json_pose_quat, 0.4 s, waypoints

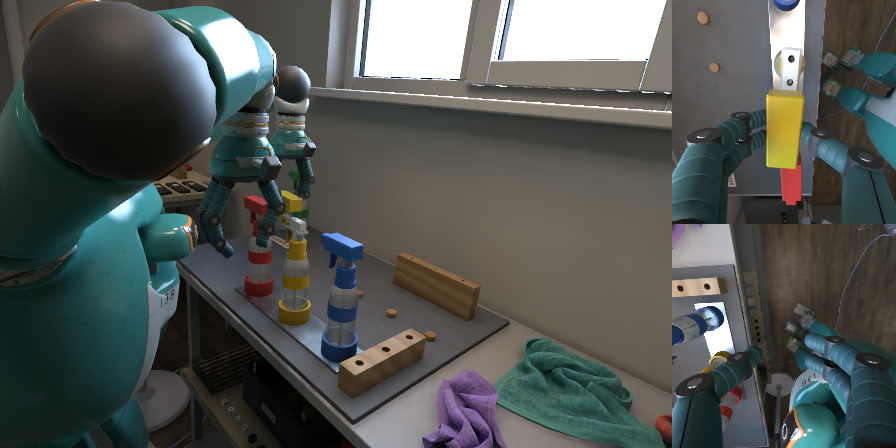R 279 -159 305, -1 0 -100, -87 -49 1, 42, tips 0 -30 146, 12 29 147, -12 29 146. L 366 152 288, 1 1 -100, -90 -43 -2, 25, tips 0 21 145, 12 -21 146, -12 -21 146. Base. Camera 292 -700 510, 20 93 -31, 98 -19 8
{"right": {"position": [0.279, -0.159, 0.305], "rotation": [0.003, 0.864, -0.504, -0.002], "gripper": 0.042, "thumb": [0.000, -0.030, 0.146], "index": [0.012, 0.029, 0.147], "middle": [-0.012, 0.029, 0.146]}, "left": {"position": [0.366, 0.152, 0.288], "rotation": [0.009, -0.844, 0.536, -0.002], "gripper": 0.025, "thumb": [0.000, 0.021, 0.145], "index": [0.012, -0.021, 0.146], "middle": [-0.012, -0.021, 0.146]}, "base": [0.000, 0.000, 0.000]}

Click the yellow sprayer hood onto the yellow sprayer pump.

{"right": {"position": [0.279, -0.159, 0.304]}, "left": {"position": [0.369, 0.146, 0.286], "rotation": [0.009, -0.845, 0.535, -0.001], "gripper": 0.010, "thumb": [0.000, -0.013, 0.128], "index": [0.012, 0.007, 0.134], "middle": [-0.012, 0.007, 0.134]}}
